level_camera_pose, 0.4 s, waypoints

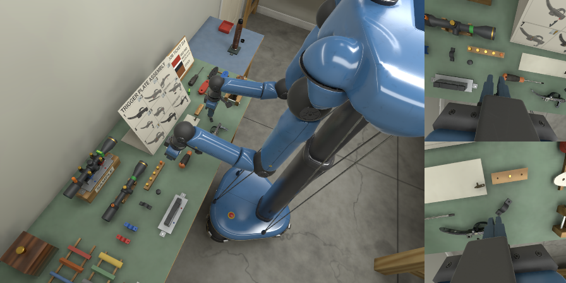R 120 1071 875, 0 100 0, 35 0 94, 5. L -64 957 535, -23 97 11, 40 -1 92, 12. Base. Camera 1150, 10 84 54, 99 -12 0
R530768469500600500535500594005 L484739384477597511540499592012 B500500500

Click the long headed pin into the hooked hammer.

R542771461500600500535500594000
